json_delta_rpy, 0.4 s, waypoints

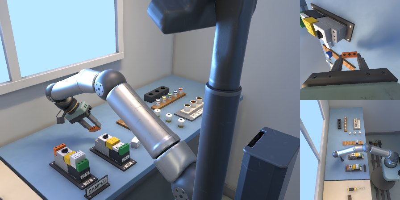R 619 -131 70, -41 -49 -77, 78 26 -58, 43. Base. Camera -223 510 698, 57 -70 -43, -76 -64 2

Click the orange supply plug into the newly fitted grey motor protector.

{"arm": {"position": {"x": -21.1, "y": 10.3, "z": 15.8}, "rotation": {"roll": 19.7, "pitch": 9.0, "yaw": 15.4}, "grip": 0.30}, "base": {"forward": 0.0, "left": -0.1, "turn_left": 0.0}}
